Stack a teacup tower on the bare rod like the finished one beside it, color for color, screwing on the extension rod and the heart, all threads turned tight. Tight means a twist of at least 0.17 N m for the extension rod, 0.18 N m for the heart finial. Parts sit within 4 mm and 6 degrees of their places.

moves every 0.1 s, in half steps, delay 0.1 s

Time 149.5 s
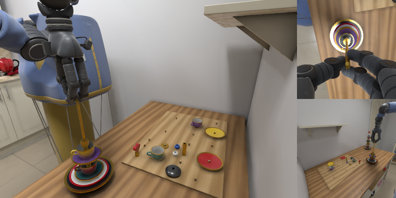C521 R444540364500600501578500437000t500490676i515509678m485502674e343441326

Rt500499500i500502500m500502500
Rt500498499i500503500m500503500
Rt500497499i500504500m500504500
Rt500491500i500510500m500512502
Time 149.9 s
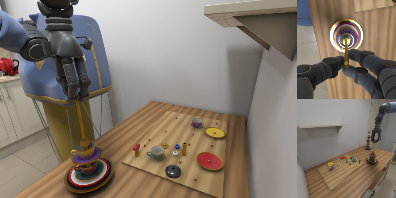C521 R444540364500600501578500437000t500487676i515513678m485505675e343441326

Rt500488500m500514503
Rt500491501m500513503
Rt500497500
Rm500505501
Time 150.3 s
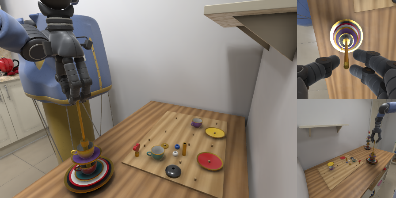C521 R444540364500600501578500438021t500476677i515521678m485519678e343441326

R500498503500482500500t500501500
R500498503500458500500e497502500
R503496502498436499500
R506496502498418499500e497500500
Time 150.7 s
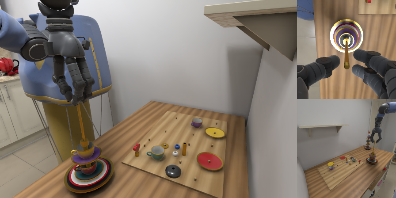C521 R445540364501600501593500462022t500477676i515521678m485521678e343440326

R506496502500408500500
R506496502500406500500e500500500
R505498504498406499500
R503498505498406499500e500500500
